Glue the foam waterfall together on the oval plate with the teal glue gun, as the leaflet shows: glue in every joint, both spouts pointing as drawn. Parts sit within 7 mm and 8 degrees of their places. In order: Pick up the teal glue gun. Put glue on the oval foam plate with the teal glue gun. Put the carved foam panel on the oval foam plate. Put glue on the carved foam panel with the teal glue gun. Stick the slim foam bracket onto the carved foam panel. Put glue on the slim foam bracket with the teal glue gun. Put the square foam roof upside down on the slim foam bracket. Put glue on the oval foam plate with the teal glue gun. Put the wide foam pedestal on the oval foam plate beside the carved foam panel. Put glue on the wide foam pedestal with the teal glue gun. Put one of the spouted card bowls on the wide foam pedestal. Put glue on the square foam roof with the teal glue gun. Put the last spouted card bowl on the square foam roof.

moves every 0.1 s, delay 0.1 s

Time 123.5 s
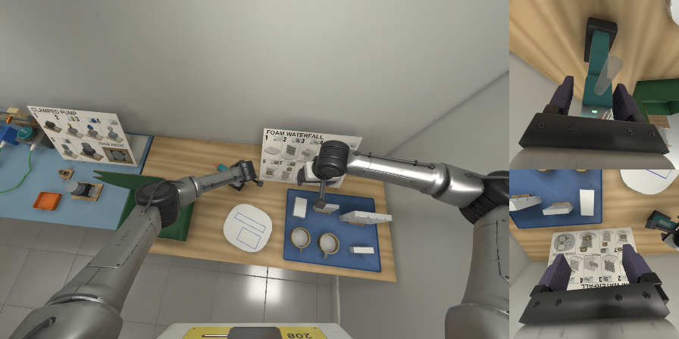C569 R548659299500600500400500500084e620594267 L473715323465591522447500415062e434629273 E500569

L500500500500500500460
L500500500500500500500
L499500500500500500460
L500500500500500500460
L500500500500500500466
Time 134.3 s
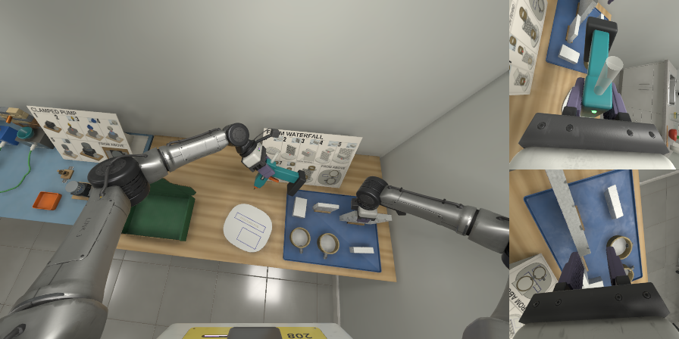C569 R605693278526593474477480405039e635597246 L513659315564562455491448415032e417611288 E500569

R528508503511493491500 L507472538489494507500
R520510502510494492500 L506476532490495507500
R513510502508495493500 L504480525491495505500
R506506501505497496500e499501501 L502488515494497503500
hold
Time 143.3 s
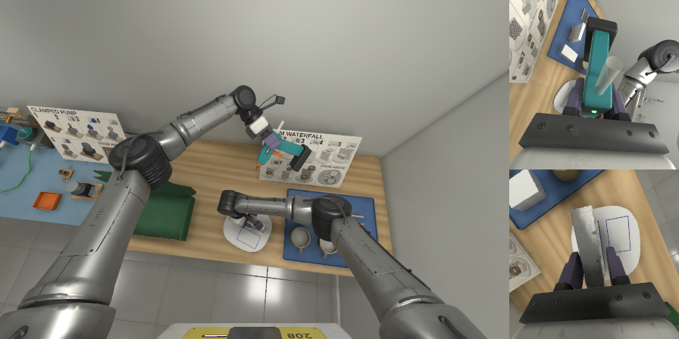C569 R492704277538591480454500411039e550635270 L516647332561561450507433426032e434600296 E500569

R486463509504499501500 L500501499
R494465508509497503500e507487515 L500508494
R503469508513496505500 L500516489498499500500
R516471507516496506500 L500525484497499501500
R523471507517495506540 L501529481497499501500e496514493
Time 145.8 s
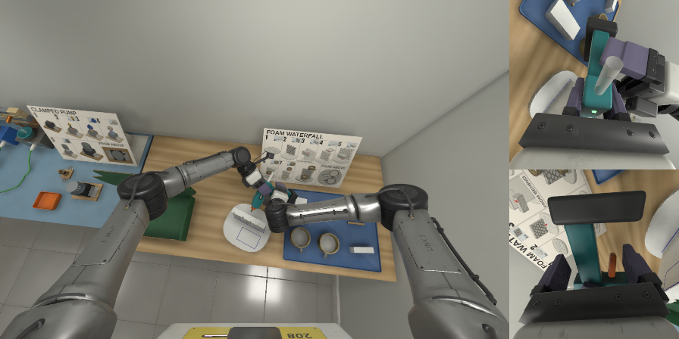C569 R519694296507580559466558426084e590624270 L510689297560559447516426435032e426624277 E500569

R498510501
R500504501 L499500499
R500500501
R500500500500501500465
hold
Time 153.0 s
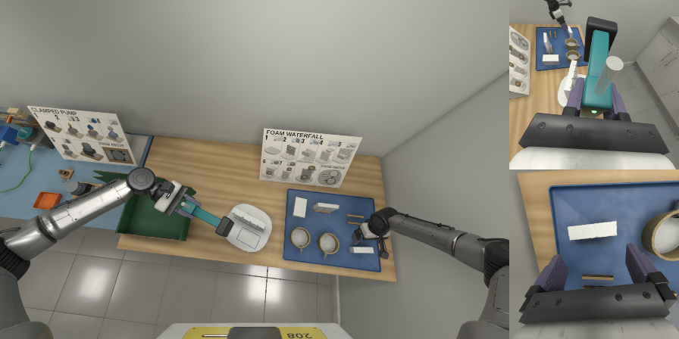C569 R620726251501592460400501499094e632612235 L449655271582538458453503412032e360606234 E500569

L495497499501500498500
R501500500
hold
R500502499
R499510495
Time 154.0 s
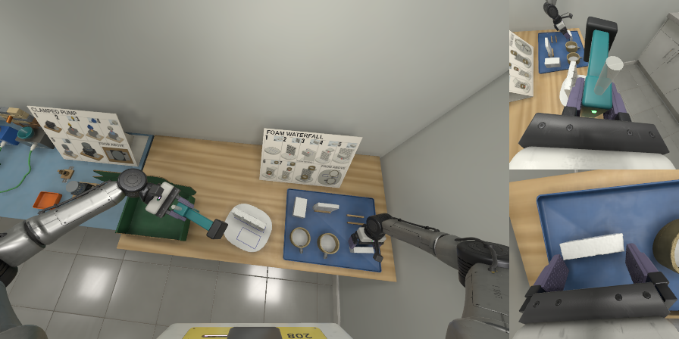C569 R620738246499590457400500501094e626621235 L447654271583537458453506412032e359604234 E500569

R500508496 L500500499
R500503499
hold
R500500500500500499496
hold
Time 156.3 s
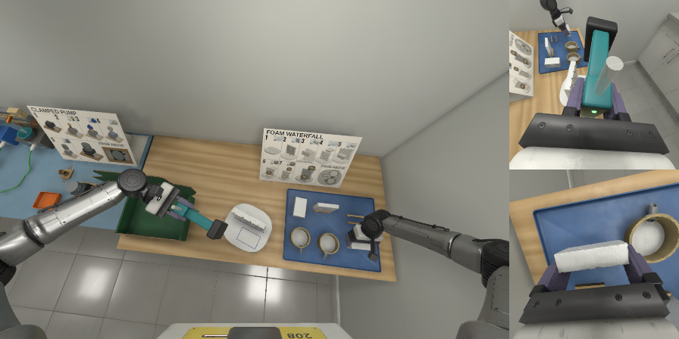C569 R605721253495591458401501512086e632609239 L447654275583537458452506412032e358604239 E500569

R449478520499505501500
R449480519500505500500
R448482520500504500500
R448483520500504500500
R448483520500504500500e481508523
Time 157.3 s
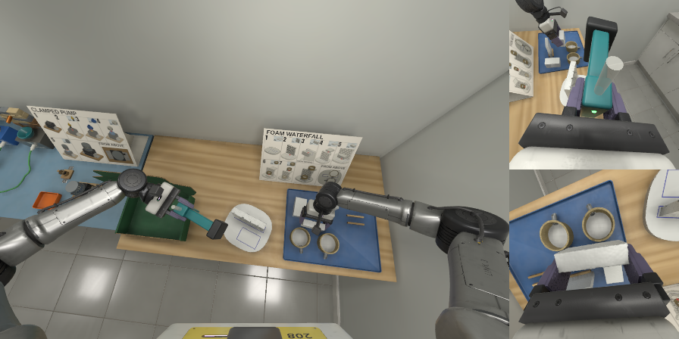C569 R554704273489591459404500527086e617615258 L447654275583537458452506412032e358604239 E500569

R446489518500505500500e466509524
R446491517500505500500e464509523
R446493517500505500500e462509521
R446495515500505501500e460510518
R449498512500506501500
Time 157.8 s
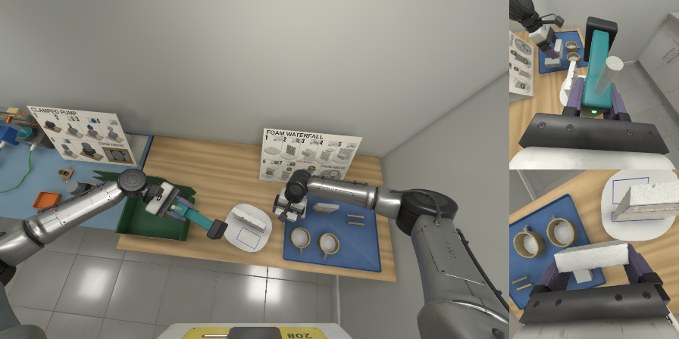C569 R524698283485590460407501536086e595622271 L447654275583537458452506412032e358604239 E500569

R454502508500506500500
R464508502500506500500
R474511498501506500500
R487509497
R495503499500502500500
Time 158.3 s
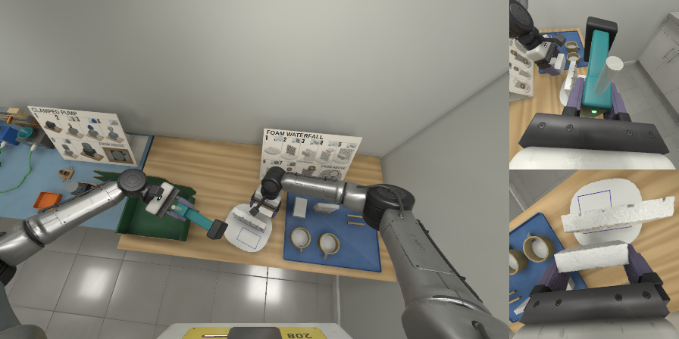C569 R505702281481591462411501545086e582627270 L447654271583537458453506412032e359604234 E500569

hold
hold
R500508498
R499515496
R497517492501500500500
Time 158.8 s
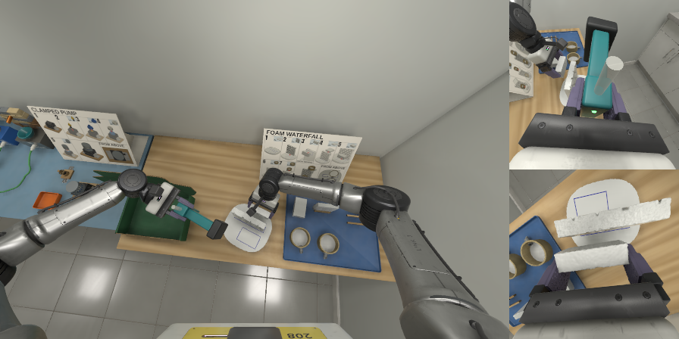C569 R504703281481590462411501546086e582628270 L447654271583537458453506412032e359604234 E500569

R495513491
R495508491
R495503492
R498500495
R499500498
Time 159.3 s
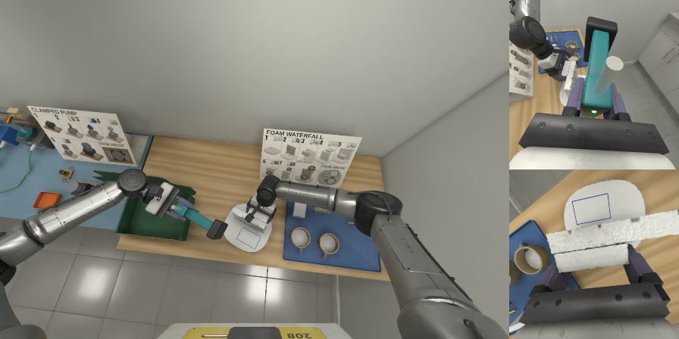C569 R502709277481591463411500546086e580631267 L447654271583537458453506412032e359604234 E500569

hold
R500500501
R502500503
R503500505
hold
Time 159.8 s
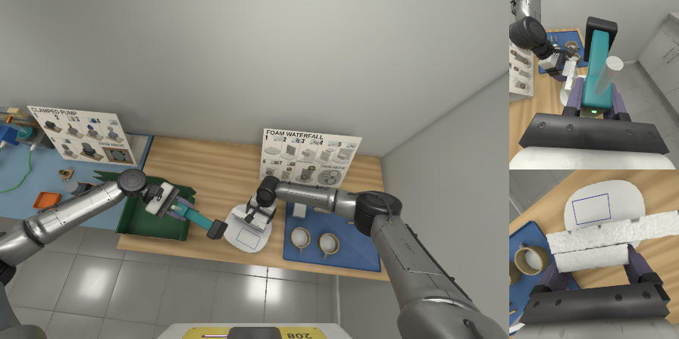C569 R503709277481591462411500546086e580631267 L447654271583537458453506412032e359604234 E500569

R501500502500500499500
hold
hold
R500500500
hold
R500500500500500500510
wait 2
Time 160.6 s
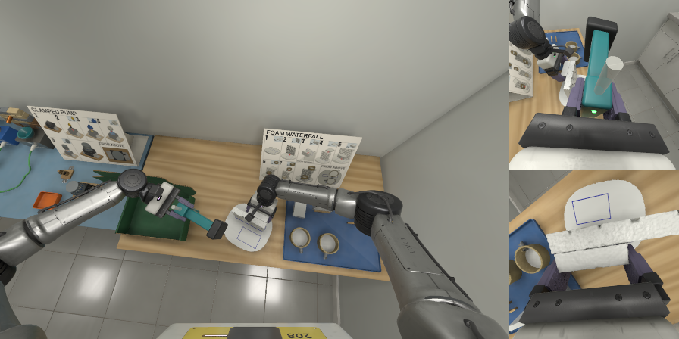C569 R503709278481591462411500546086e580631267 L447654271583537458453506412032e359604234 E500569

hold
hold
hold
R502487505e505492507
R505474511e511486511
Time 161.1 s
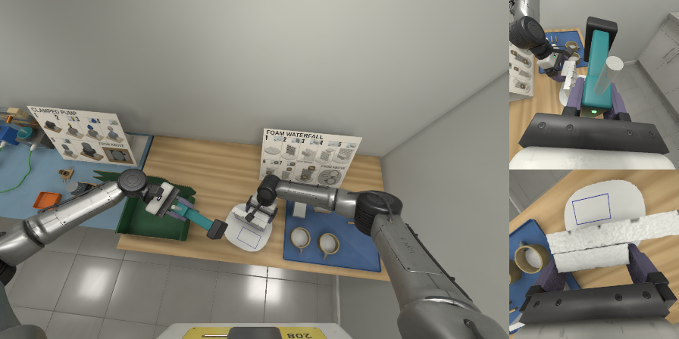C569 R503707278481591462411501546094e580630268 L447654270583537458453506412032e359604234 E500569

R506470514500498504500e514485509
R504474510498495509500 L501499501
R502480505497493513500 L506501500
R501483503497491515500 L513502500
R501484501497491517500 L518502500
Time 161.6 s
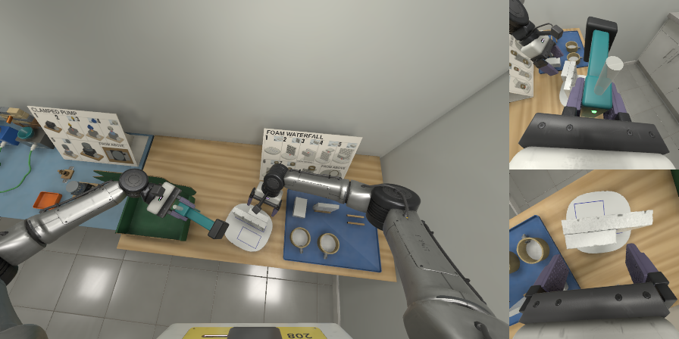C569 R505694283471586458408487537094e587625270 L450655271583537458453506412032e360605235 E500569

R501483501497491518500 L520501500
R501482501497491517500 L523500500
R501482500497491517500 L526500500
R501481499497491517500 L527500500
R502481499497491517496 L528500501
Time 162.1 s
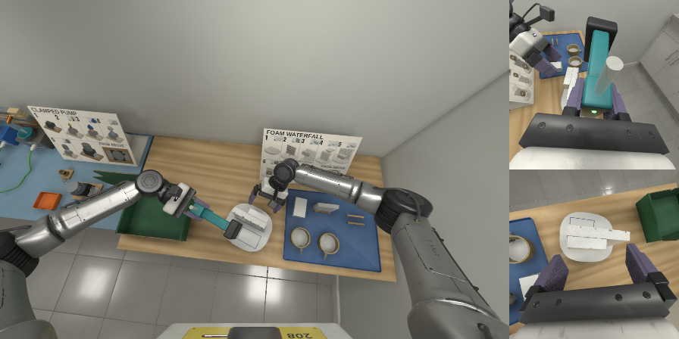C569 R505685283454571447411460524094e593626267 L462655271583537458453506412032e365611240 E500569

R502480499497491517500 L528499501
R502481498497491517500 L528499500
R501481497497490517500 L528500500
R501481496497490517500 L529500500499500498500
R501481496497491517496 L528501501
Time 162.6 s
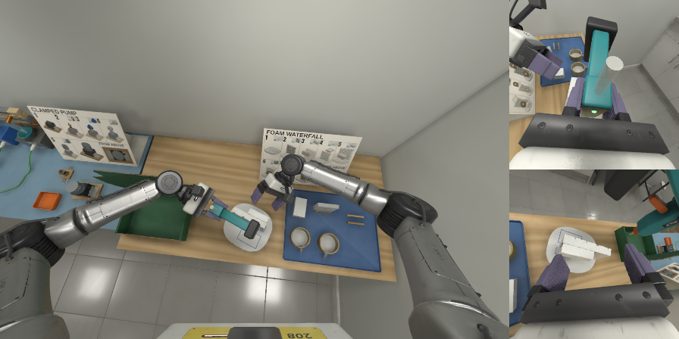C569 R506676282445555437423438513090e594627265 L475656271583537458453506412032e371616245 E500569

R501483496497491517500 L528502500e517509515
R501484495497491517500 L526504500e516508514
R500484495497491517500 L523505501e517509511
R501487494497491517500 L520507500e516510507
R500489494497491517500 L518509500e515510506
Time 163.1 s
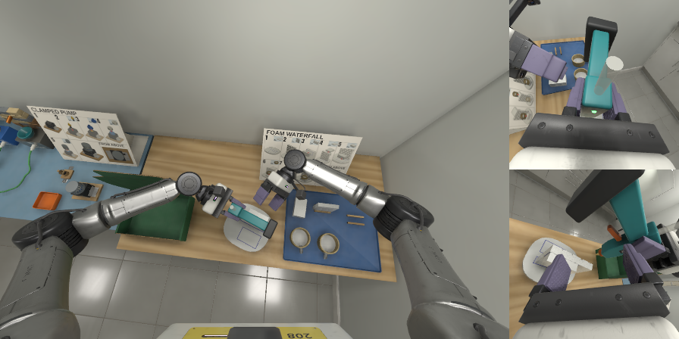C569 R507667279443534425443418506086e593629263 L488658271583536458453506412032e380621251 E500569

R499491493497490517497 L514511500e513511503
R499492492497490517497 L510512501e511510501
R499494492497491516500 L506512500
R499497493498492515500 L504511500
R499499494498493513497 L502507500
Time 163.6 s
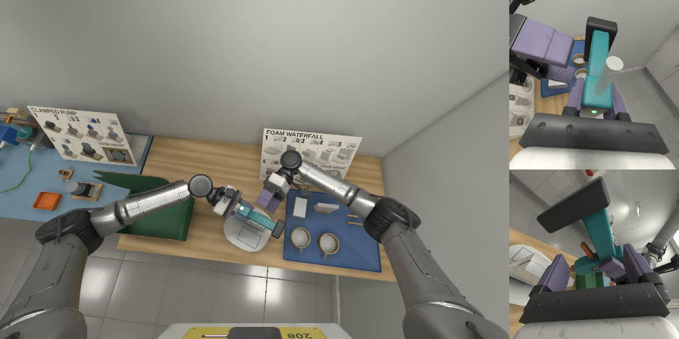C569 R506663275450512414472404503083e587633262 L494664271583536458453506412032e386626253 E500569

R498500495498495510500
R499501497499497506500
hold
hold
hold
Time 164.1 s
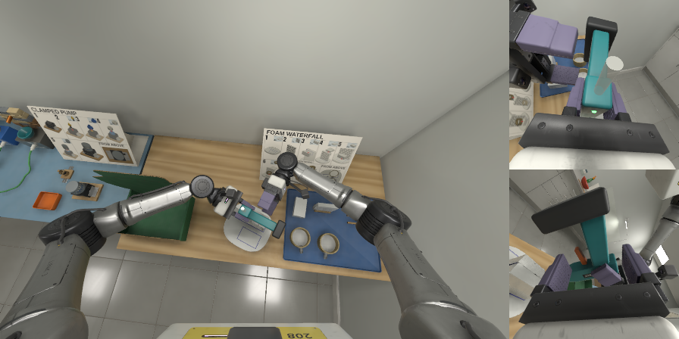C569 R506663274453506412481402504083e584635261 L494665271583536458453506412032e387626253 E500569

R495504492e500501499 L500503499
R492509484e499504495 L500507498499500499500
R490512479e498507492 L501510497
R490513480 L501510498
R491511483 L501509500
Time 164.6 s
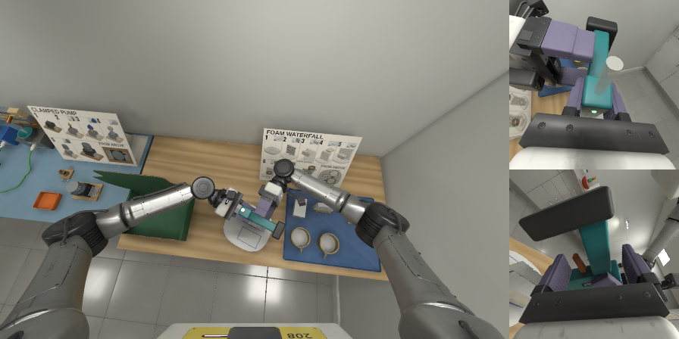C569 R503667268453506412481402504083e584637259 L495669271583536458453506412032e388628252 E500569

R493509486 L501507501
R496505492
L500501501
hold
R500500500500500500466
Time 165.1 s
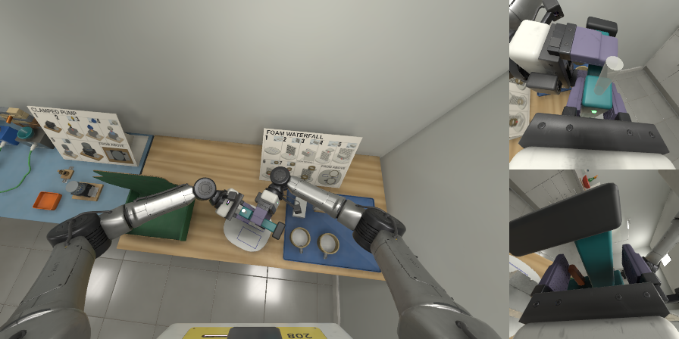C569 R500670263453506412481402504083e583639256 L495671271583536458453506412032e389629251 E500569

hold
hold
hold
hold
hold
hold
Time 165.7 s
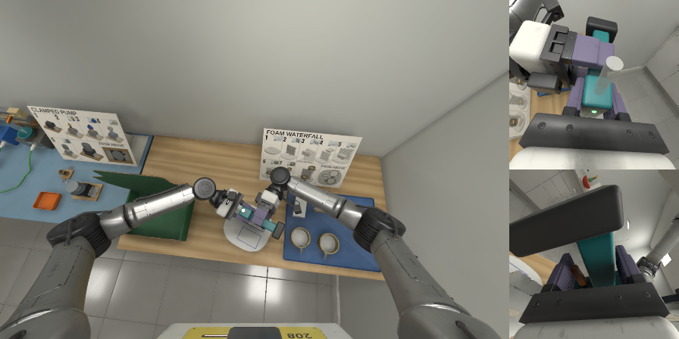C569 R501670263453506412481402504056e583639256 L495671271583536458453506412032e389629251 E500569

R500499501500500500500
L502499499
R504500498 L505499497
R508500496 L510499494
R511500494 L513499493
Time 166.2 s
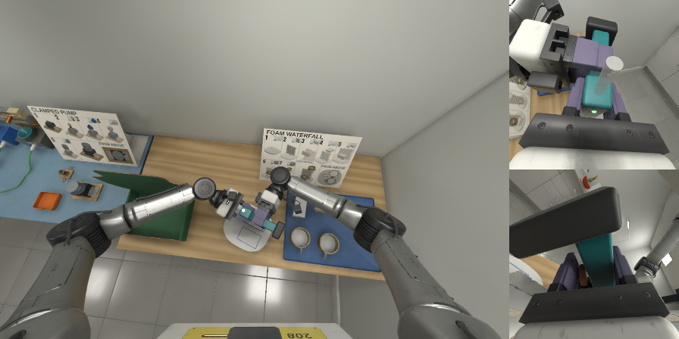C569 R501670263453506412481402504051e583639256 L495671271583536458453506412032e389629251 E500569

R512500495 L513499493
R511500495 L512499494
R511500495 L512499494
R511500495 L512499493
R511500495 L512499493
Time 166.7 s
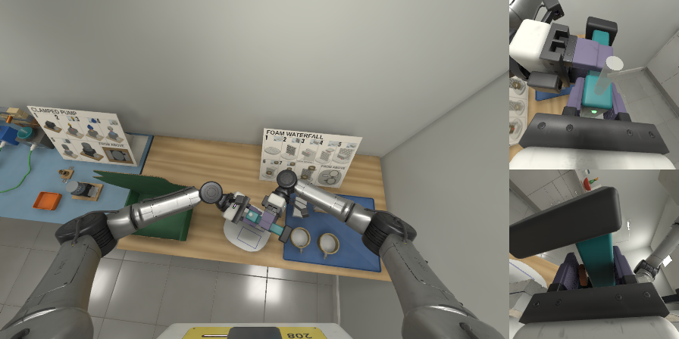C569 R507670260453506412481402504051e589639253 L501671268583536458453506412032e392631252 E500569

R511500495 L512499494
R511500497 L512499496
R509500503 L510499501
R506500508 L508499507
R505500512 L506499511
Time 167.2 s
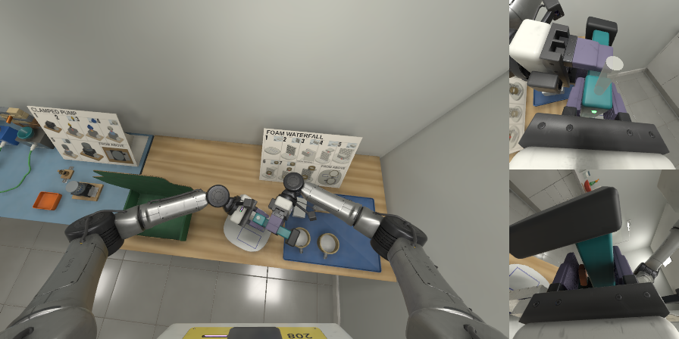C569 R512670262452506412481402504051e593637255 L506671270583536457452506412032e396632259 E500569

R504500512 L505499511
R499500510 L500499509
R493500508 L494499507
R489500507 L490499506
R488500507 L489499505
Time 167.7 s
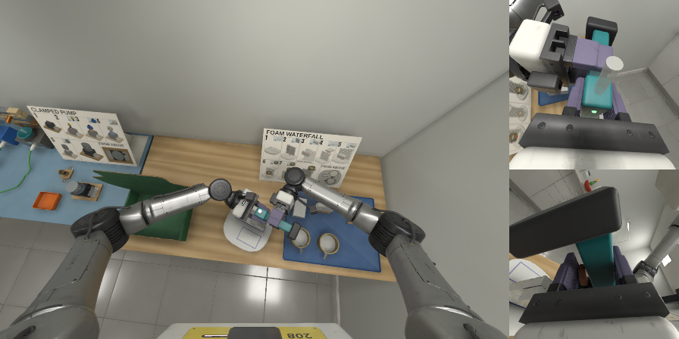C569 R512670267452506412481402504051e590637257 L506671275583536457452506412032e397632260 E500569

R488500506 L490499505
R488500506 L489499505
R488500506 L489499505
R488500507e490499508 L489499505
R488500506e490498508 L489499505
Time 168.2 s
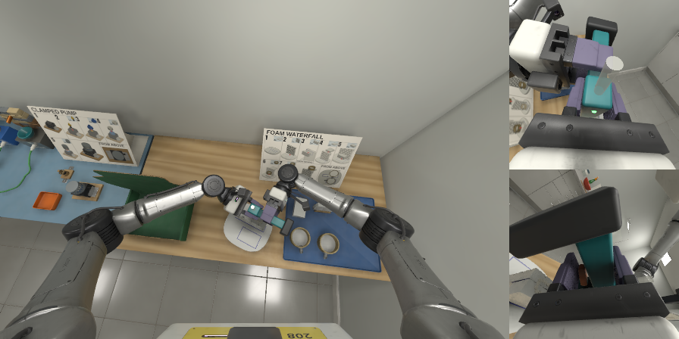C569 R507670266453506412481402504052e586638256 L501671274583536458453506412032e395631254 E500569

R489500506500500500532 L490499505
R493500504 L494499503
R497500502
hold
hold
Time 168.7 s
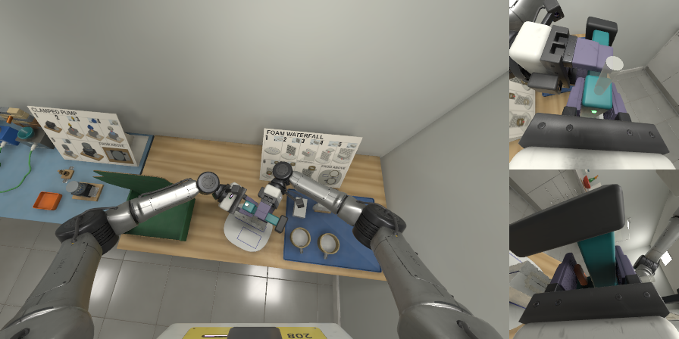C569 R503670268453506412481402504061e582638259 L497671276583536458453506412032e393630254 E500569

hold
hold
hold
hold
hold
R507499513
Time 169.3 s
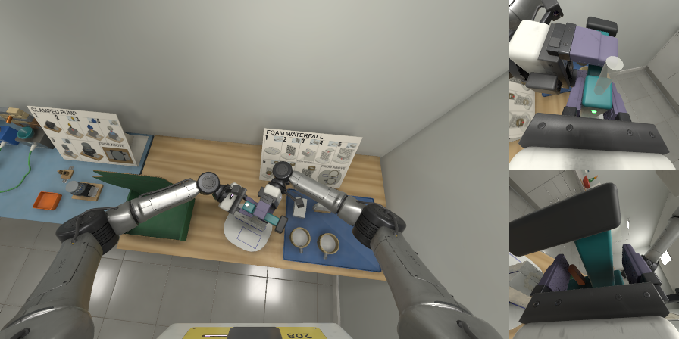C569 R503670268453506412481402504084e582638259 L497671276583536458453506412032e393630254 E500569

R514499525 L500498500
R518499533503499499500 L499491501
R518500530507497497500 L499483500
R519502524511494495500 L497475499502503499500
R521505517514492494500 L497470498504507499500e493484512
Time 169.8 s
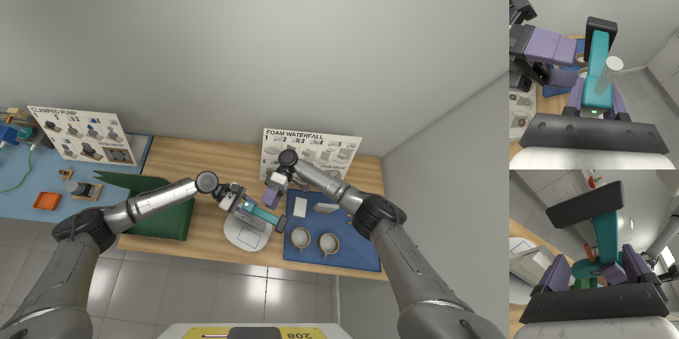C569 R511670281457515411477403495084e581632266 L497665275583537457452507413032e390628255 E500569

R525508513516492493500 L496469496506510499500
R528511511517492493500 L495470493507512499500
R532513509516491493500 L494476490507513499500
R534514507516491493500 L493482489508514499500
R537515506516492493500e523486501 L491490487508514499500
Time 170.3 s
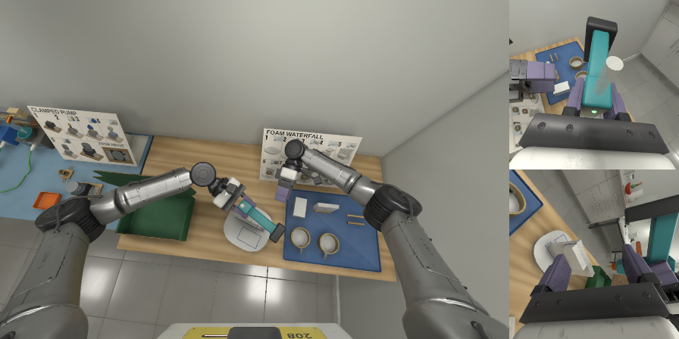C569 R526676291474544414469412464084e588625272 L493652276572543445434518427032e387619266 E500569

R540517505516492493460e525486499 L491496485507513499500
R541518504516491493460 L490504483507513499500
R541520502516491494460 L489509482508513499500
R542520501516492494500 L488515481508513499500
R544521501516492493460 L488520480507513499500
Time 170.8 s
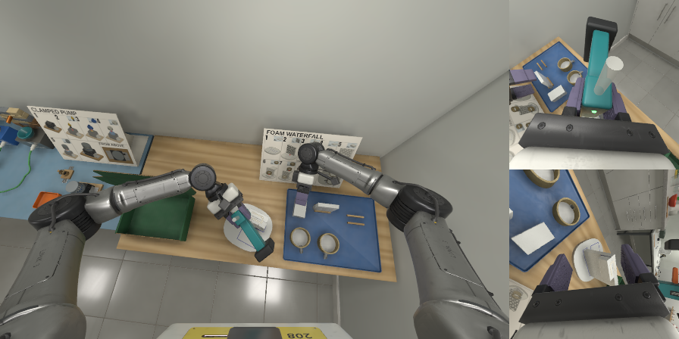C569 R545684288491567426468428439076e598621268 L489654264560551438421527445032e387618261 E500569

R543522501517492493461 L488525479507513499500
R542523500517491493500 L487529479508513499500
R540523499516491493500 L486533479508513499500
R539523499516492493500 L487535479507513499500
R536523500516492493500e518493487 L487537480507513500500e504507496
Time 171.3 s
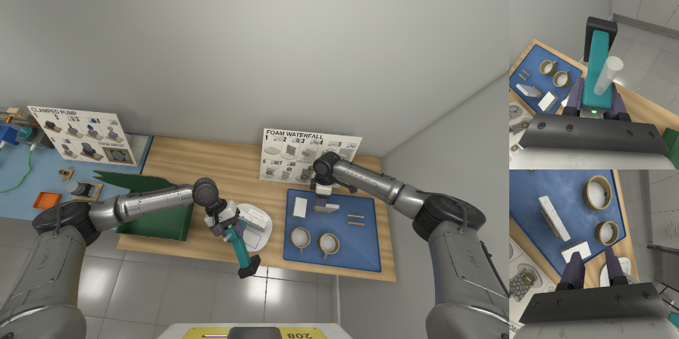C569 R569697289511587451472456415032e613617259 L482671252544561434410534472032e387622257 E500569

R535523499516492493500 L488539480507513500500
R531522500516492493500 L488539482507512500500
R528522500516492493500 L489538483506511500500
R522520500516492494500 L490535484506511499500
R517518501514493494500 L491532488505510499500
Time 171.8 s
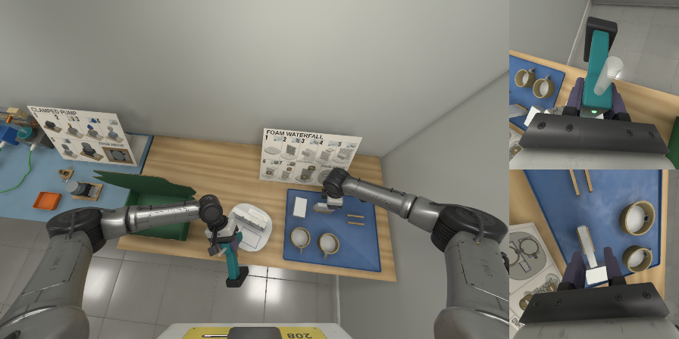C569 R584708292527594480481485403032e619616256 L475690247529570434407537498032e389627259 E500569

R512516501512494495500 L492528489504508500500
R508513501510495496500 L494523492504507500500
R504507501506497498500 L496514495
hold
R500500501
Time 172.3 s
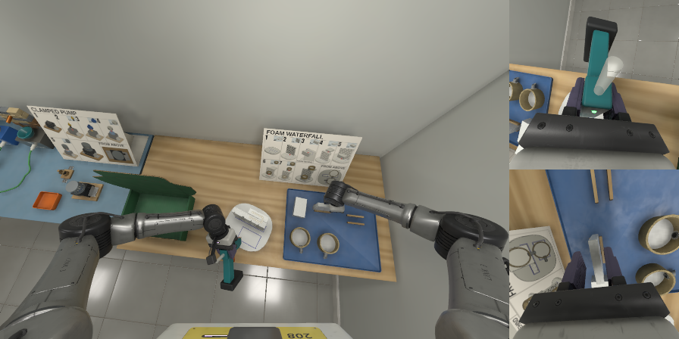C569 R588713292534594495487500401032e619617253 L473701243522574436407537510032e391630257 E500569

hold
R501502499
R504511498
R508521498 L500499500499500501500
R509526497
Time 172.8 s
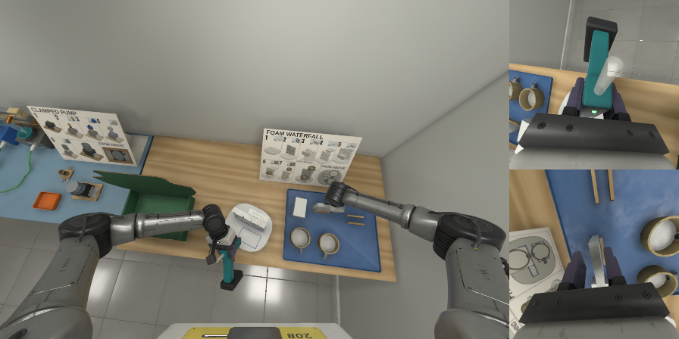C569 R589718292534594495487499401032e618619253 L472700244522574436407536509032e391630258 E500569

R509525499501500499500
R508521499
R505517499
R503509500
R501503500
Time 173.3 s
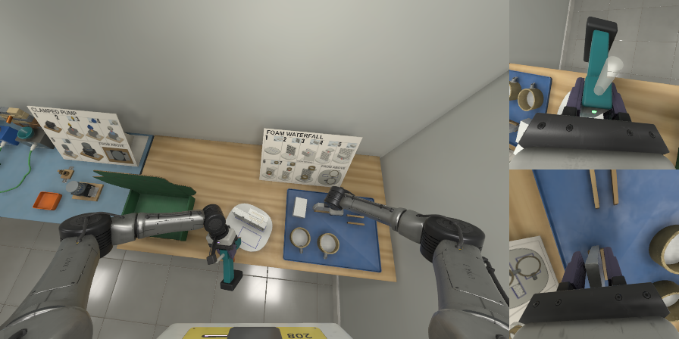C569 R593728288535594496488500401032e615624249 L473701239522574436407536509032e392630253 E500569

hold
R500500500500500500495
R500500500
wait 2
R500500500500500500495
R500500500500500500495
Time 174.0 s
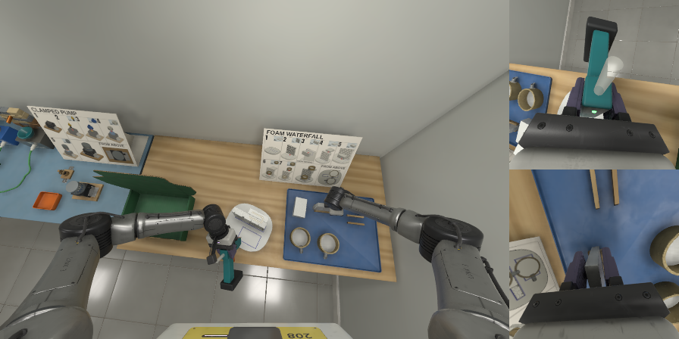C569 R593728288534594496488500401025e615624249 L473701239522574436407536509032e392630253 E500569

R500500500500500500495
R500500500500500500495
R500500500500500500495
R500500500500500500495
hold
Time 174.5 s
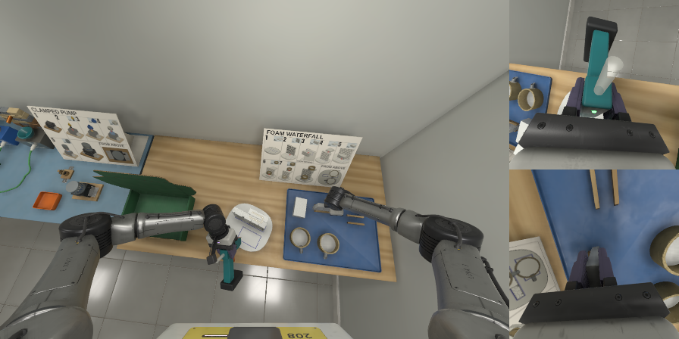C569 R593728288534594496488500401017e615624249 L473701239522574436407536509032e392630253 E500569

hold
hold
R500500500500500500505
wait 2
R500489500
R499478500501499501500
R499475502505497503500e519482497
R496480502509494505500
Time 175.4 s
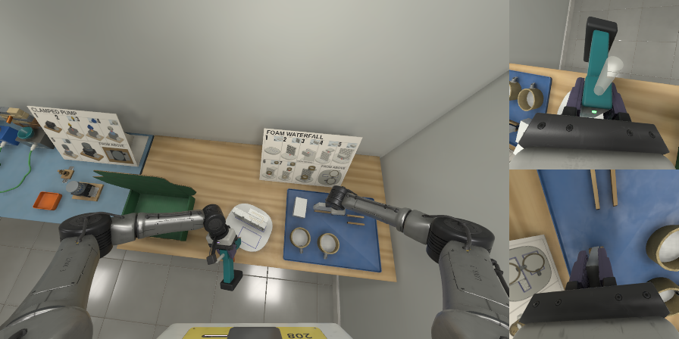C569 R593721288533594499490503401016e619620248 L473701239522574436407536509032e392630253 E500569

R490481502513491507500 L500499500
R485481502515490508500
R480480502516490509500
R476480502515490509500
R471480501515490508500
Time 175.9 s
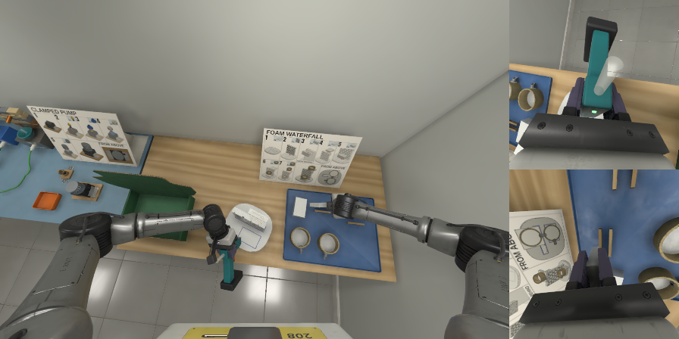C569 R584710292517594528503528404016e627614244 L473700244522574436407536509032e391630258 E500569

R467480501516490508500
R464480500516490508500
R462481500516490509500
R459482500516490509500
R457482500516490509500
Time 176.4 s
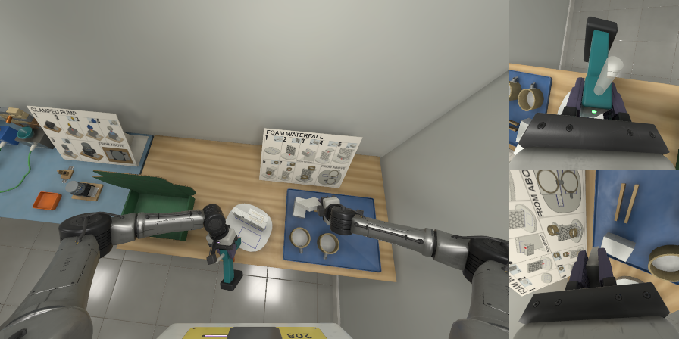C569 R566700293497584554514554417016e628616239 L473700244522574436407536509032e391630258 E500569

R456483499515490508500e492513496
R456484499516490508500e491514497
R456485499516490508500
R457487498516490509500
R457488498515490509500
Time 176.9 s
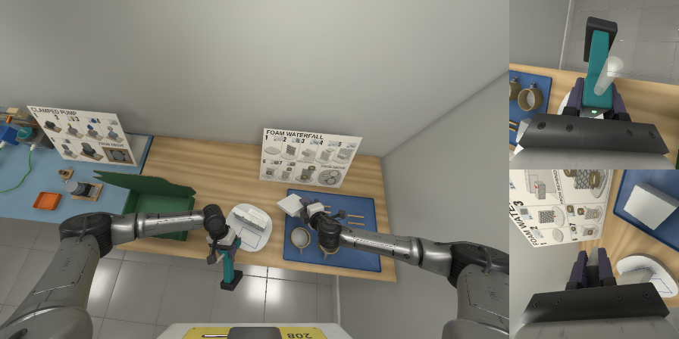C569 R543693289474564573518577439016e624624234 L473701239522574436407536509032e392630253 E500569

R459490497516490508500
R461492498516490508500
R463494497516489508500e482518495
R466496498516490508500e482517496
R469498498516490508500e482517496
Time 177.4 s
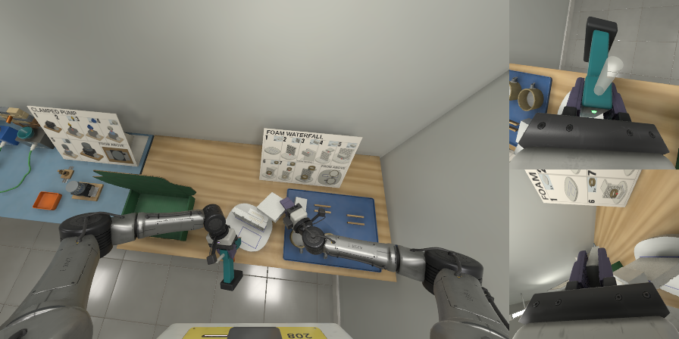C569 R523689287453537580514593466016e615634230 L473701239522574436407536509032e392630253 E500569

R473502498515490509500e482516497
R478504498515490508500
R484505499514491507500
R488506499513492506500
R493507499511493506500
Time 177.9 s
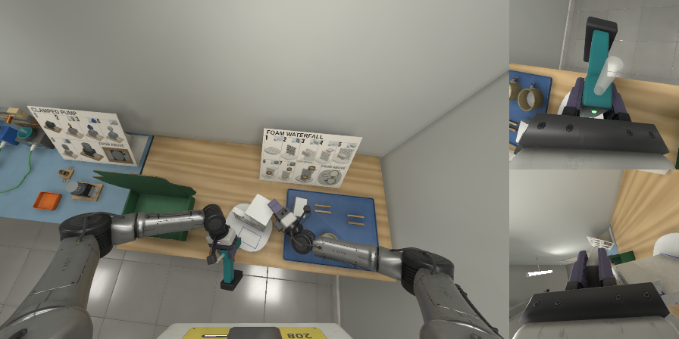C569 R513691287438511578505599489016e608640230 L473701239522574436407536509032e392630253 E500569

R496507499509494505500
R498504499505496503500
hold
R500500500
hold
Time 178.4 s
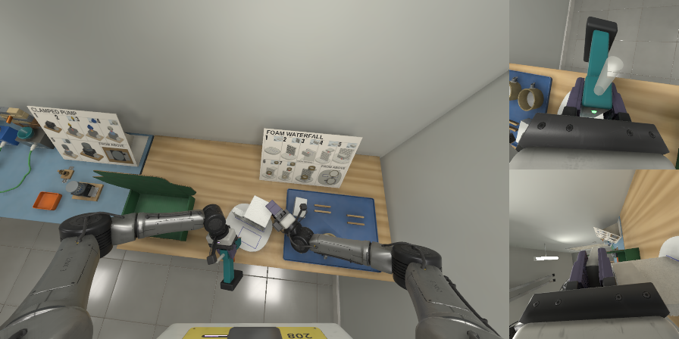C569 R512693286432500573500600500016e604641234 L473701239522574436407536509032e392630253 E500569

hold
R500505500
R500510500
R500513499
R500512499
R500510500
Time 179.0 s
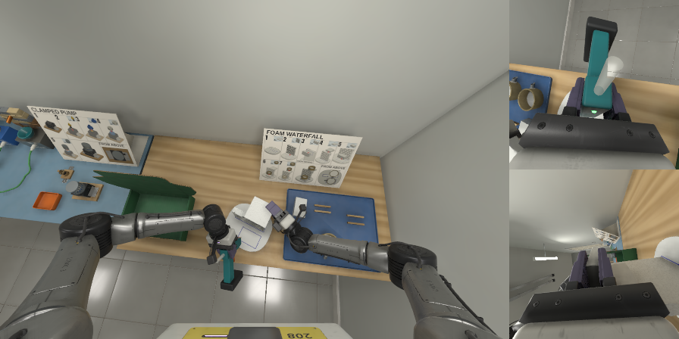C569 R512697286432499573500600500016e601643234 L473701239522574436407536509032e392630253 E500569

R500507500
hold
R500503500
R500503500500500499500
hold
hold
R500502499500500499516
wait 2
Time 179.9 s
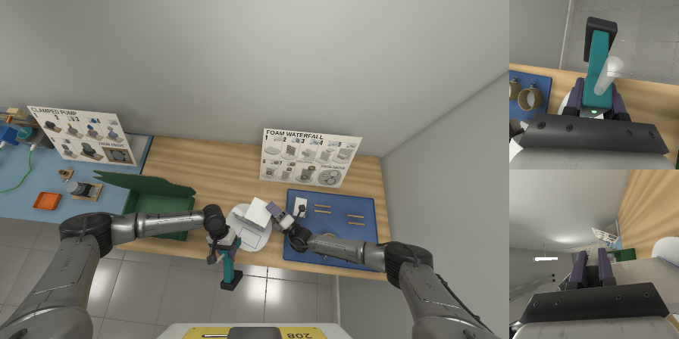C569 R512698290433500574499600500016e600643237 L473700244522574436407536509032e391630258 E500569

hold
R500502500
hold
hold
hold
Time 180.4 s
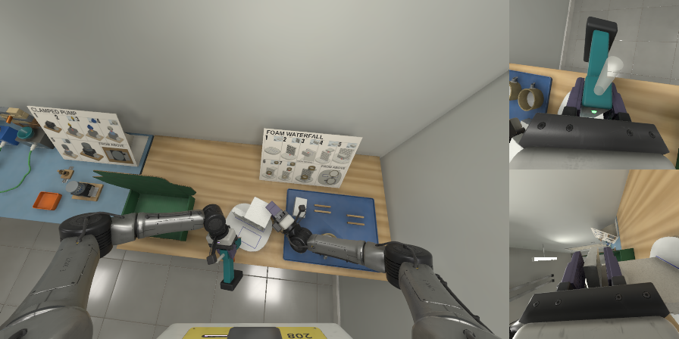C569 R512699286432500573500600500032e600643234 L473701239522574436407536509032e392630253 E500569

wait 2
R509500490
R519500479
R527501468501498498500
R525501462503496496500
R513502455504493493500 L499502500
R498503450505491491500 L498506498
